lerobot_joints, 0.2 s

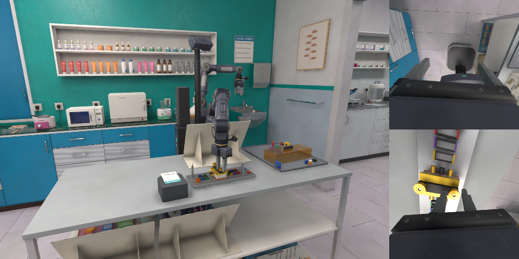R joints 108 49 -3 45 10 66 -133, -126 -773 79, 0 0 -100, 35 -94 0, 33. L joints -19 14 4 87 -19 88 26, 419 151 385, 0 0 -100, 0 -100 0, 110. Torso joints 574. Base. Camera -527 -1747 537, 25 94 -23, 97 -26 -1
{"right_j1.pos": 108.2, "right_j2.pos": 49.4, "right_j3.pos": -2.8, "right_j4.pos": 45.5, "right_j5.pos": 10.0, "right_j6.pos": 66.3, "right_j7.pos": -132.9, "right_grip.pos": 30, "left_j1.pos": -19.4, "left_j2.pos": 14.1, "left_j3.pos": 4.1, "left_j4.pos": 86.9, "left_j5.pos": -19.3, "left_j6.pos": 87.5, "left_j7.pos": 25.8, "left_grip.pos": 100, "t1.pos": 573.6, "forward.pos": 0.0, "left.pos": 0.0, "turn_left.pos": 0.0}

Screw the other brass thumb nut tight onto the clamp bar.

{"right_j1.pos": 108.4, "right_j2.pos": 49.3, "right_j3.pos": -2.4, "right_j4.pos": 45.6, "right_j5.pos": 9.5, "right_j6.pos": 66.3, "right_j7.pos": -135.5, "right_grip.pos": 16, "left_j1.pos": -19.4, "left_j2.pos": 14.1, "left_j3.pos": 4.1, "left_j4.pos": 86.9, "left_j5.pos": -19.3, "left_j6.pos": 87.5, "left_j7.pos": 25.7, "left_grip.pos": 100, "t1.pos": 573.6, "forward.pos": 0.1, "left.pos": 0.0, "turn_left.pos": 0.0}
